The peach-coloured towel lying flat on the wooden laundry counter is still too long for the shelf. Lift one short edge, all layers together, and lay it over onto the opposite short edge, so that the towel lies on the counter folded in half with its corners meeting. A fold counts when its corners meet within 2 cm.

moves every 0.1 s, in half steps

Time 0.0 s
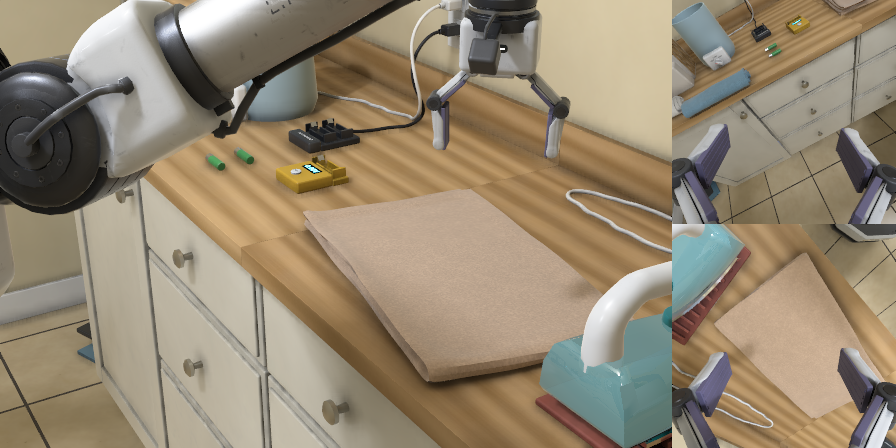C525 R537587488500600500403500526096e534510412 L344595589585545527511535407096e285514521

R500498497 L499498499
R499498496497494497500
R499498493493482493500
R499500490489468488500
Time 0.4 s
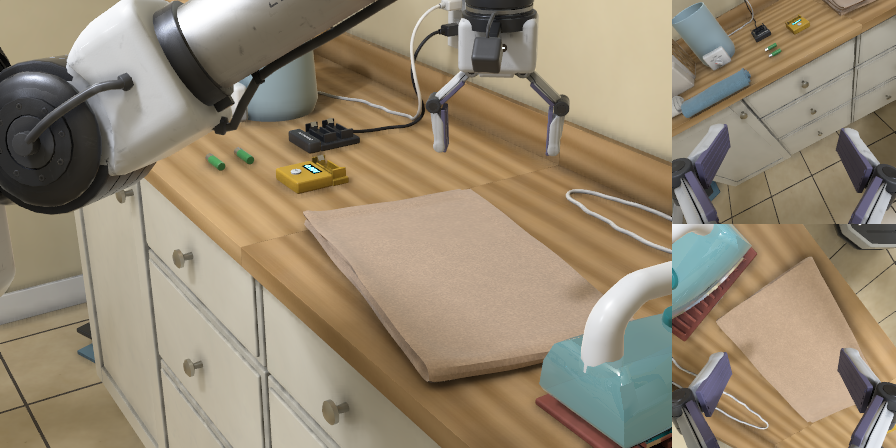C525 R537587487503600497402504518096e533508414 L344595589585545527511535407096e285514521

R500502486485458484500
R500502486482454481500
R502502484481450480500
R502504484481450480500
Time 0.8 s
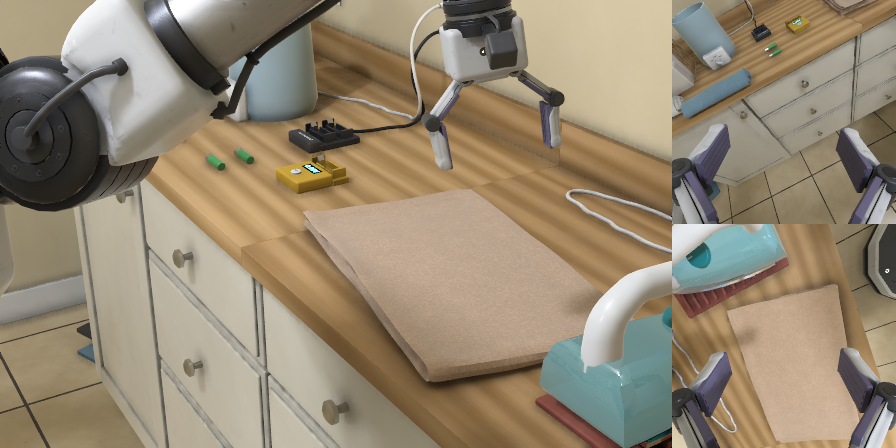C525 R537588485519597488403517484096e529502419 L344595589585545527511535407096e285514521

R502508484479450481500
R502510487481450482500 L499498496
R502510487482450481500
R502512484482450481500
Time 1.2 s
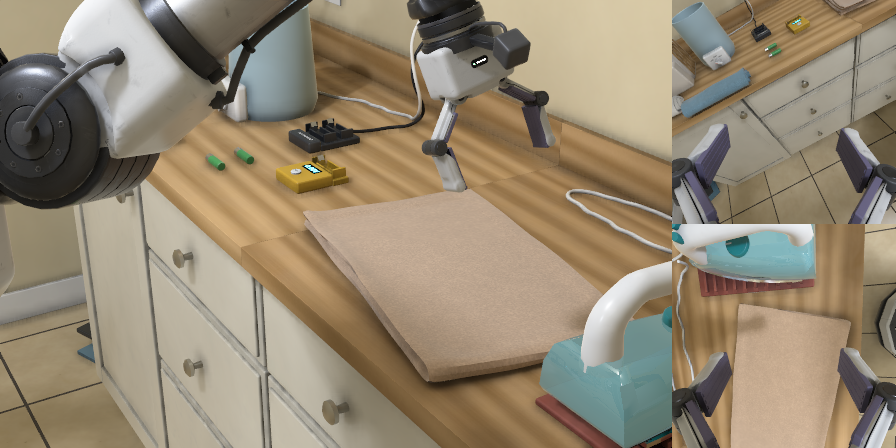C525 R538590483536592485417524449096e526498424 L344595589585545527511535407096e285514520

R502514484481450480500
R502516487481450480500
R503518489481450480500
R502520487481450480500
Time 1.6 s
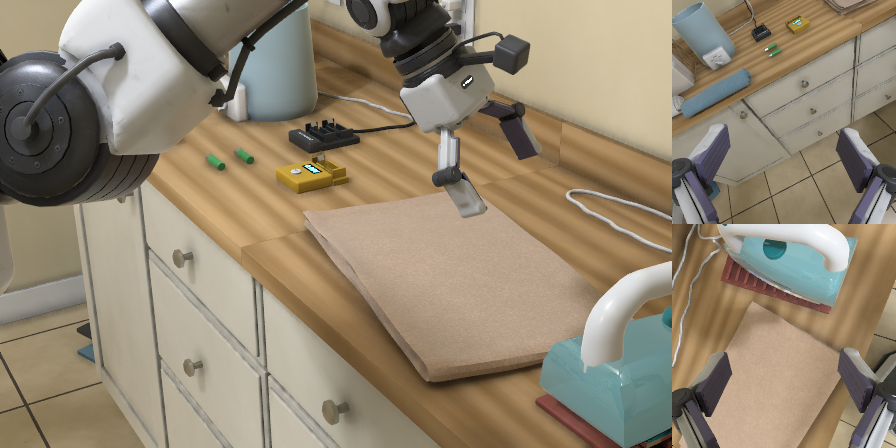C525 R538594481553584488445524420096e526498427 L344595589585545527511535407096e285514520

R502522487482450481500
R502524487482450481500
R502524487482452481500
R502526487482454481500
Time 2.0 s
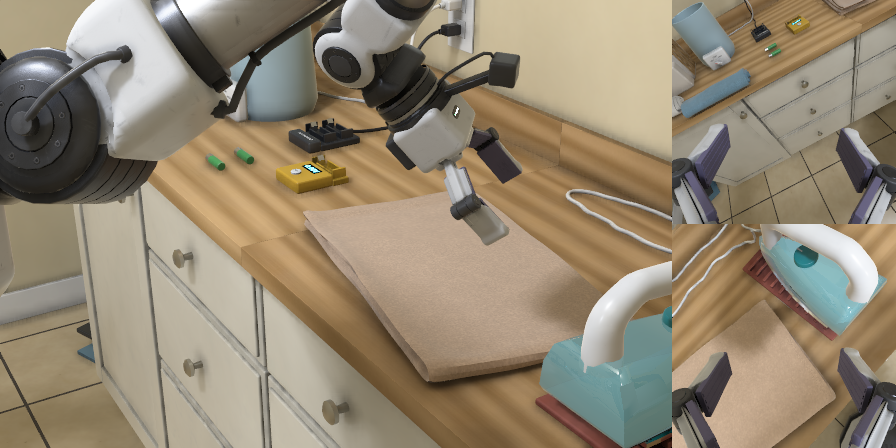C525 R538599478566575499478518404096e530504428 L344595589585545527511535407096e285514521

R502524490484458483500
R502520490488466487500
R500514492490476490500
R500508494495486494500
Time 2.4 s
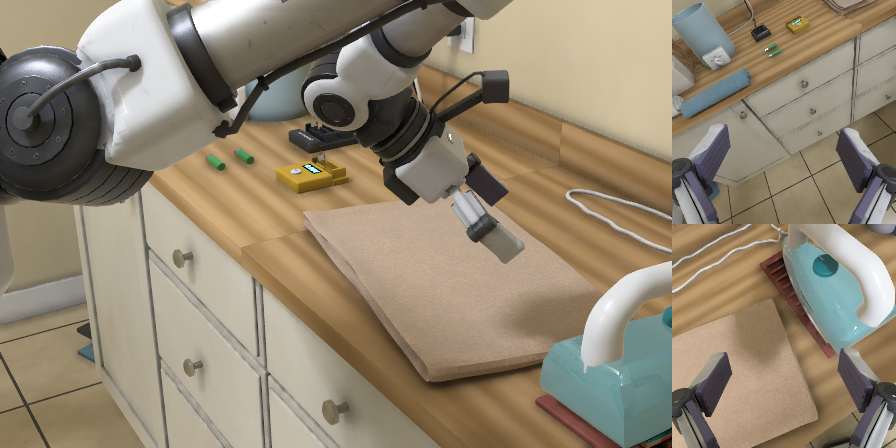C525 R539603477572569508501510401096e536514425 L344595589585545527511535407096e285514521

hold
hold
hold
hold
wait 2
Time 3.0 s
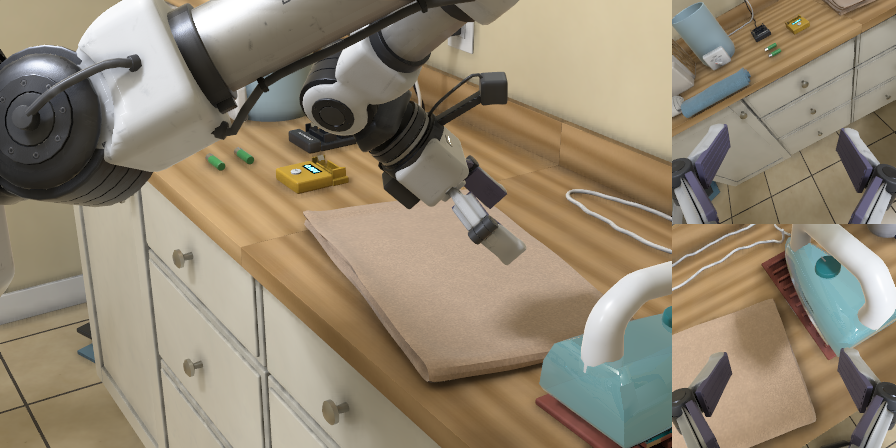C525 R539603477572569509502510401096e536515425 L344595589585545527511535407096e285514521

R500498494
hold
R500498494
hold
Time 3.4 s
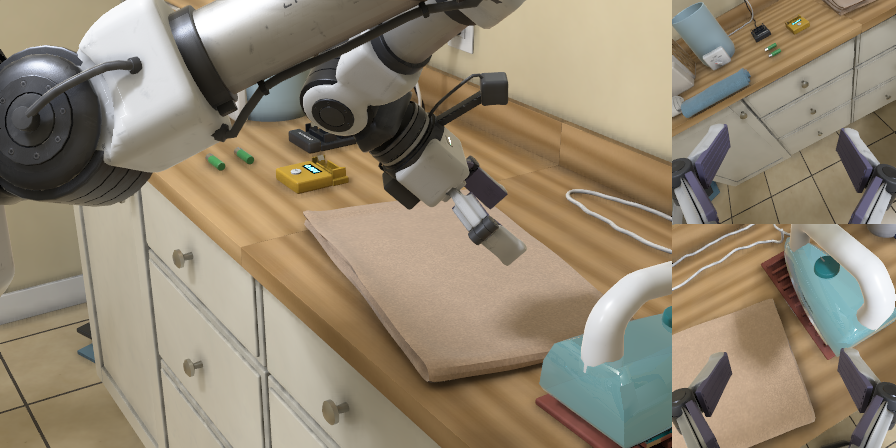C525 R539603477572569509502510401096e537516423 L344595589585545527511535407096e285514521

hold
R500502497500500500492
R506518500
R513536502503498500480
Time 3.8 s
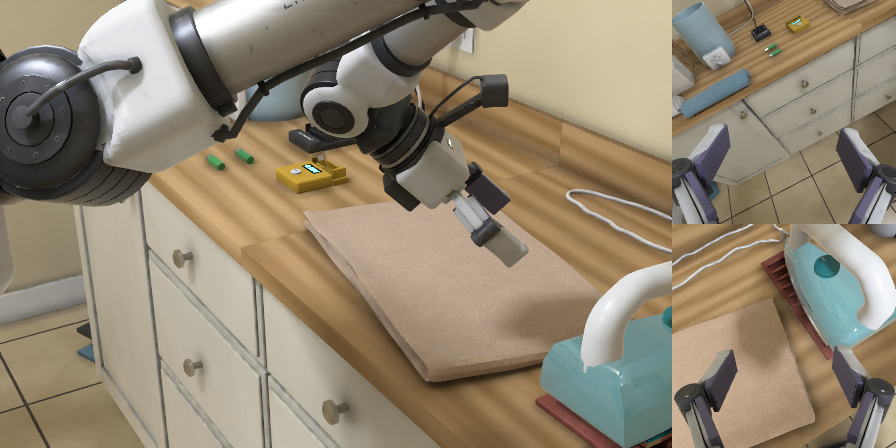C525 R539604477572569509502510401088e537517424 L344595589585545527511535407096e285514521

R517560503506498500500
R518576505507498502478
R517586506508498503500
R514586506508496503500
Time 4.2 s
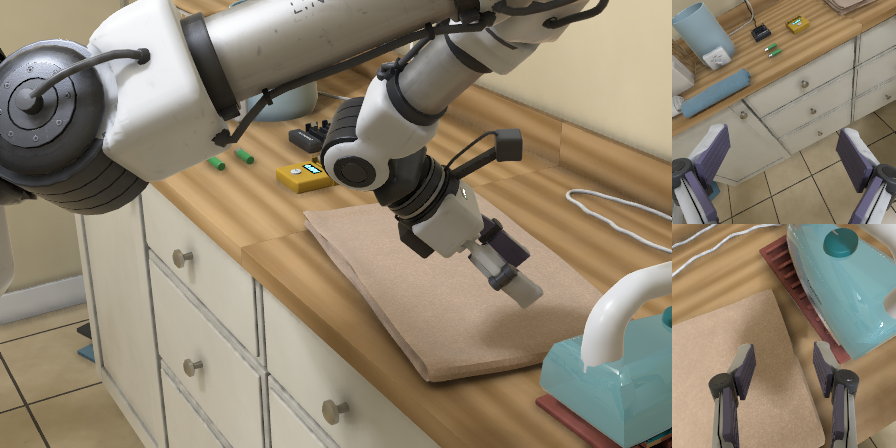C525 R543619479571569512503514401056e539524431 L344595589585545527511535407096e285514521

R508580503508496503500
R504568502508498503500
R500550500506498503500
R499534499503498503500
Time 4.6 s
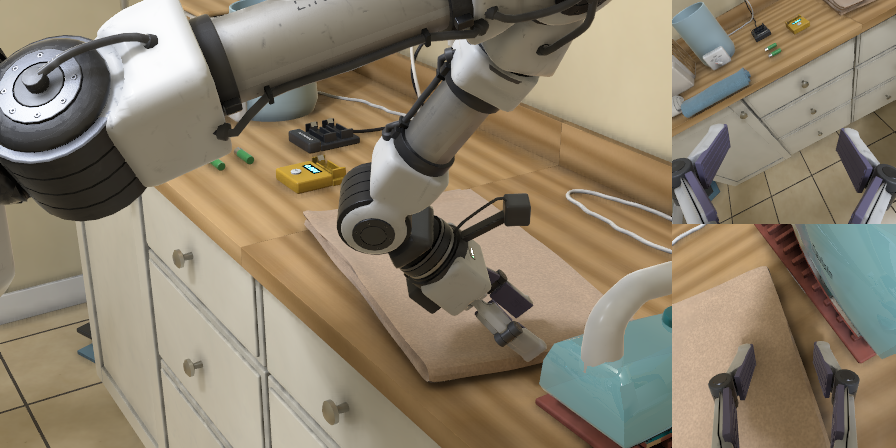C525 R544633479570569517505519402056e539530442 L344595589585545527511535407096e285514520

R500518497
R500506497501500501500
hold
hold
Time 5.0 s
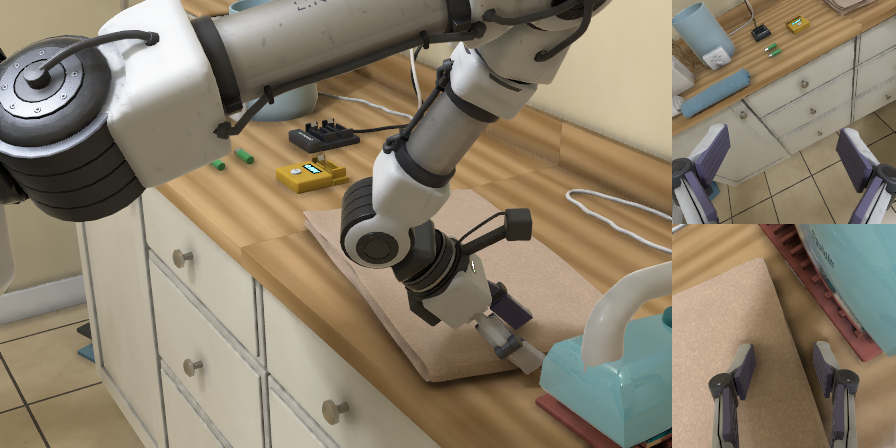C525 R544636479570570518505520402056e539531444 L344595589585545527511535407096e284514520

R499498499
hold
R499500499
R500506497
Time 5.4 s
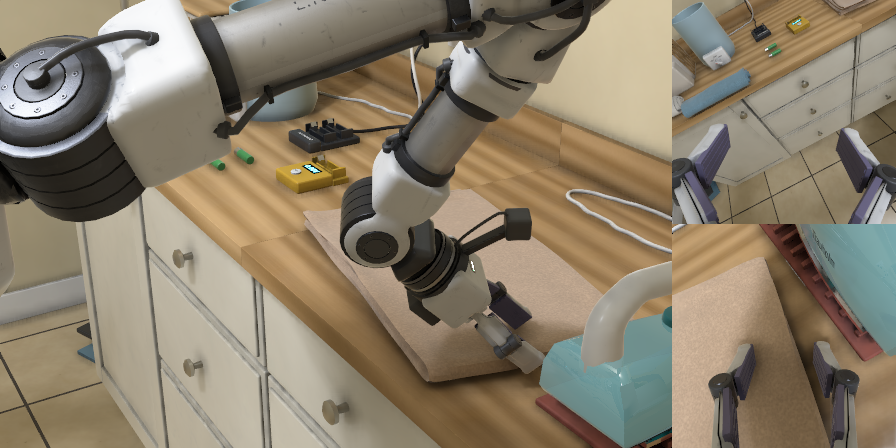C525 R544636479569570518505520402056e539531444 L344595589585545527511535407096e285514520

R500510497
R500510497
R500510497
R500510497
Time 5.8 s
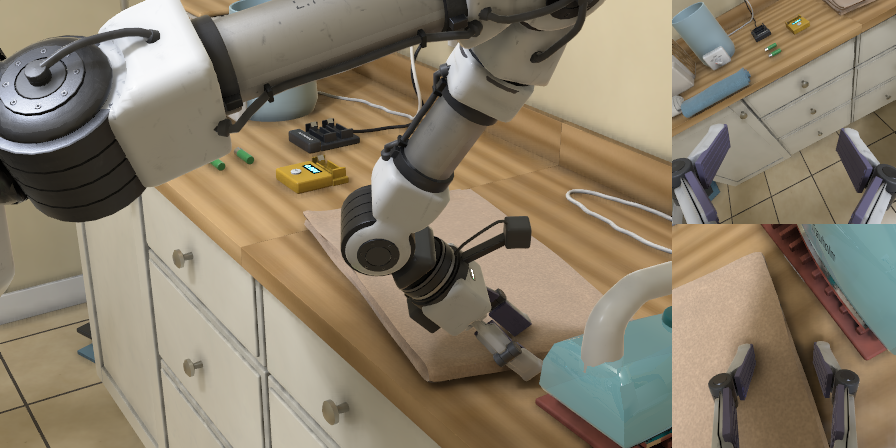C525 R544638479570570518505520402056e538532447 L344595589585545527511535407096e285514520

R500510497
R500498497
hold
hold
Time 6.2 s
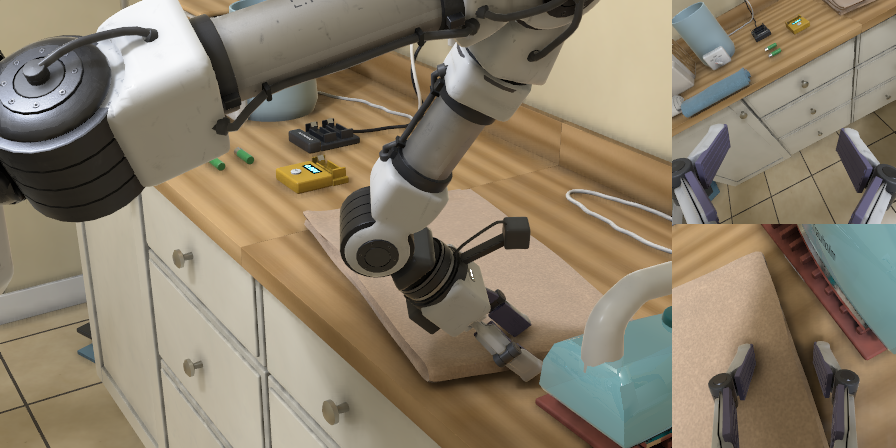C525 R544638479570570517505520402056e538532448 L344595589585545527511535407096e285514521

hold
hold
hold
R500500503507500502490
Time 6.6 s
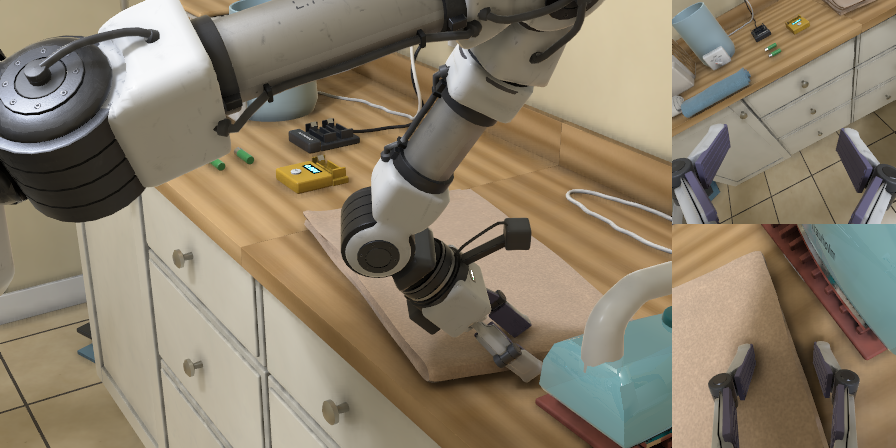C525 R544638479570570518505520402056e538532447 L344595589585545527511535407096e285514520

R498502507513500505481
R498502507517500506500
R500502508518500508485
R500502508520498506500
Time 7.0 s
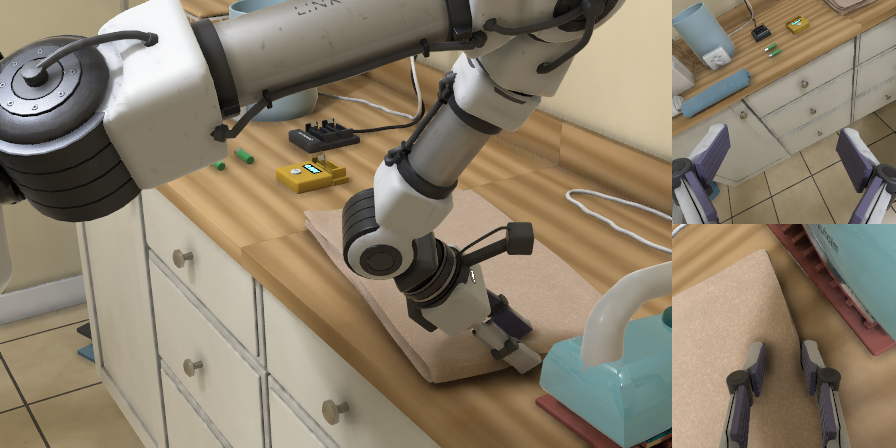C525 R544638481567570524504529404029e540533442 L344595589585544527511535407096e285514521

R503500509520498506490
R503500509517500506500
R501498507513500505490
R498498507507500502490
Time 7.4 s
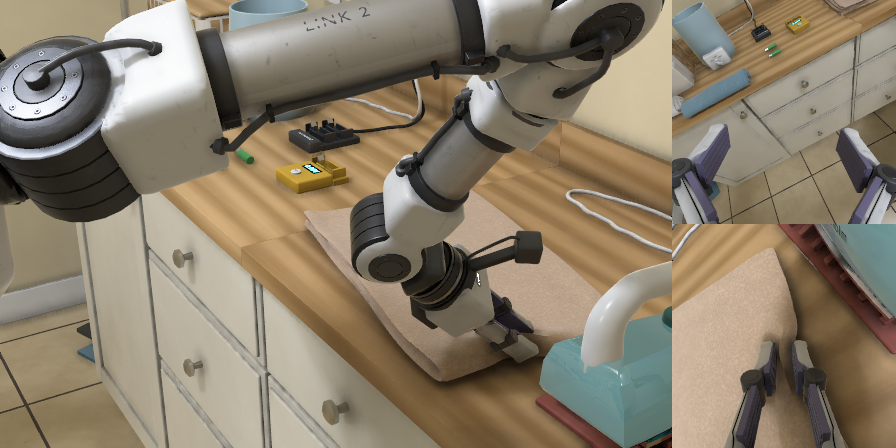C525 R544638483565569532503540408012e542536435 L344595589585545527511535407096e285514521

R498498504503498500494
R500498503500498500494
R500500500500500500495
R501502499501500501495
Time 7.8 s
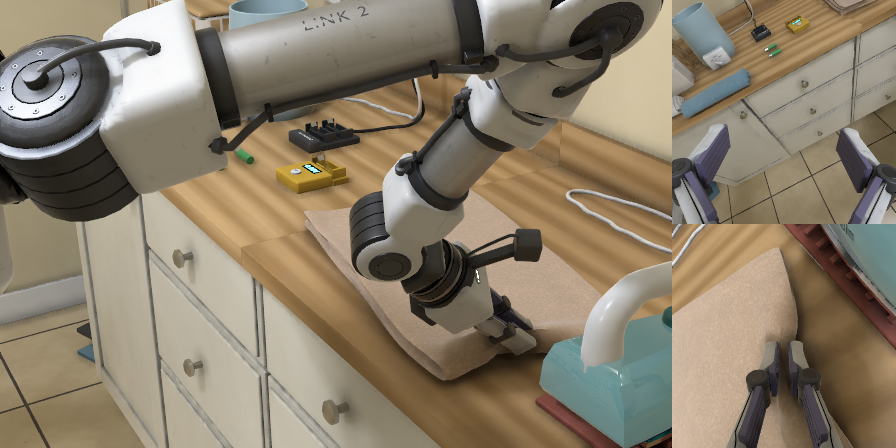C525 R544637484565569533503541409009e542536435 L344595589585545527511535407096e285514521

R500502497
hold
hold
hold
